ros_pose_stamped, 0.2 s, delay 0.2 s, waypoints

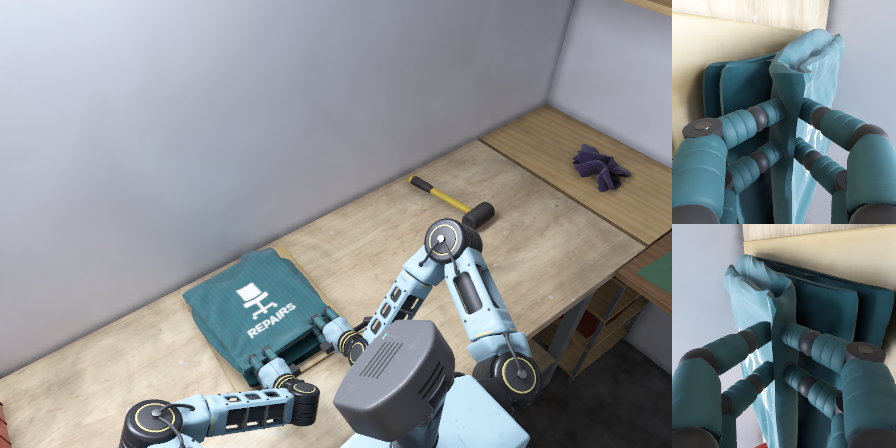R 513 -108 964, 89 3 -46, -46 -2 -89, 3, tips 18 -14 130, 19 5 126, -19 6 127, -19 -12 131. L 504 68 962, 88 4 -47, 47 2 88, 4, tips 18 14 130, 19 -6 127, -19 -7 127, -19 11 130. Base. Camera -150 228 2049, 61 -37 -71, -56 -83 -5
right_pose: {position: {x: 0.5128, y: -0.1076, z: 0.9643}, orientation: {x: -0.617, y: 0.591, z: -0.361, w: 0.373}}
right_gripper: {position: 0.0026}
right_thumb: {thumb_x: 0.0185, thumb_y: -0.0137, thumb_z: 0.1301}
right_index: {index_x: 0.0186, index_y: 0.0051, index_z: 0.1261}
right_middle: {middle_x: -0.0186, middle_y: 0.0062, middle_z: 0.1271}
right_ring: {ring_x: -0.0186, ring_y: -0.0122, ring_z: 0.1310}
left_pose: {position: {x: 0.5038, y: 0.0676, z: 0.9623}, orientation: {x: 0.591, y: 0.620, z: 0.374, w: 0.357}}
left_gripper: {position: 0.0035}
left_thumb: {thumb_x: 0.0182, thumb_y: 0.0142, thumb_z: 0.1302}
left_index: {index_x: 0.0186, index_y: -0.0055, index_z: 0.1266}
left_middle: {middle_x: -0.0186, middle_y: -0.0066, middle_z: 0.1273}
left_ring: {ring_x: -0.0186, ring_y: 0.0111, ring_z: 0.1303}
base: {forward: 0.0000, left: 0.0000, turn_left: 0.000}

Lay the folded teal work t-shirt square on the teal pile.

right_pose: {position: {x: 0.5029, y: -0.1081, z: 0.9523}, orientation: {x: -0.619, y: 0.592, z: -0.360, w: 0.370}}
right_gripper: {position: 0.0000}
right_thumb: {thumb_x: 0.0184, thumb_y: 0.0090, thumb_z: 0.1182}
right_index: {index_x: 0.0186, index_y: -0.0168, index_z: 0.1128}
right_middle: {middle_x: -0.0186, middle_y: -0.0177, middle_z: 0.1126}
right_ring: {ring_x: -0.0186, ring_y: 0.0209, ring_z: 0.1089}
left_pose: {position: {x: 0.4938, y: 0.0671, z: 0.9503}, orientation: {x: 0.589, y: 0.617, z: 0.380, w: 0.358}}
left_gripper: {position: 0.0000}
left_thumb: {thumb_x: 0.0185, thumb_y: -0.0079, thumb_z: 0.1189}
left_index: {index_x: 0.0186, index_y: 0.0179, index_z: 0.1121}
left_middle: {middle_x: -0.0186, middle_y: 0.0174, middle_z: 0.1123}
left_ring: {ring_x: -0.0186, ring_y: -0.0205, ring_z: 0.1099}
base: {forward: 0.0000, left: 0.0005, turn_left: 0.000}
